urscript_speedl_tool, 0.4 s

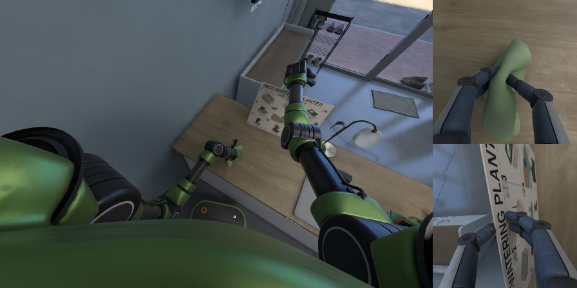R 462 626 650, 29 96 -2, -52 14 -84, 3, tips 0 -8 145, 12 9 147, -12 14 146. L 105 820 383, 25 83 49, 84 6 -53, 8, tips 0 8 144, 12 -14 149, -12 -20 144. Base. Head 11 62. Camera 885, 0 88 47, 100 0 0

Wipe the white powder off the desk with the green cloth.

speedl(in_tool([0.001, 0.000, 0.000, 0.00, 0.00, 0.00]), a=5) # right
rq_move(255) # right
set_thumb([0.000, 0.000, 0.000]) # right
set_index([0.000, 0.000, 0.000]) # right
set_middle([0.000, 0.000, 0.000]) # right
speedl(in_tool([0.012, 0.156, 0.037, -0.12, 0.01, 0.23]), a=5) # left
rq_move(255) # left
set_thumb([0.000, 0.000, 0.000]) # left
set_index([0.000, 0.000, 0.000]) # left
set_middle([0.000, 0.000, 0.000]) # left
set_base([0.000, 0.000, 0.000])
set_head([0.00, 0.00])
